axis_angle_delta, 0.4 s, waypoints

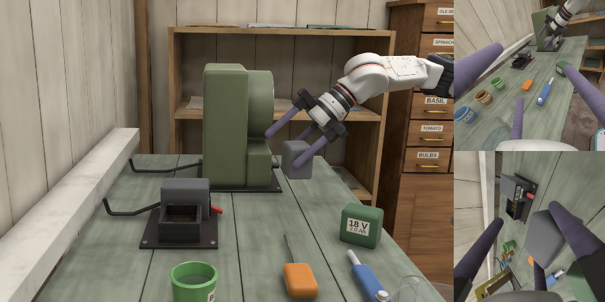R 689 -308 170, 73 7 -68, -26 -90 -36, 89. L 515 125 259, 56 -82 -11, -83 -56 -4, 116. Camera 853 641 428, -3 -96 -27, -100 3 2

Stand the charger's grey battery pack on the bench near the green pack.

right position: -8.2 -3.2 -2.1; rotation: -0.10 0.08 0.99 1.8; gripper: 8.0
left position: 0.0 0.0 0.0; rotation: 0.29 -0.25 0.92 0.1
